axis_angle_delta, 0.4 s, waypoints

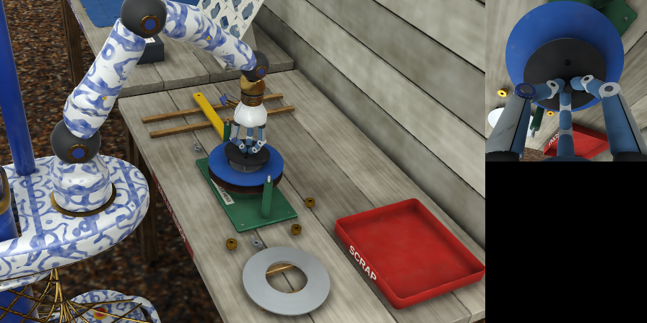R 509 3 147, 0 0 -100, 100 0 0, 8, tips 0 -10 145, 13 8 145, -10 4 145. Base. Camera -60 -1129 1063, 35 71 -61, 91 -40 6

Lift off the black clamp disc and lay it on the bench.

position: 13.0 9.9 2.0; rotation: 0.41 -0.91 0.12 0.2; gripper: 1.6; thumb: 0.0 2.1 -1.4; index: -2.6 -1.7 -2.0; middle: 2.9 -1.5 -2.4
base: 0.0 0.0 0.0
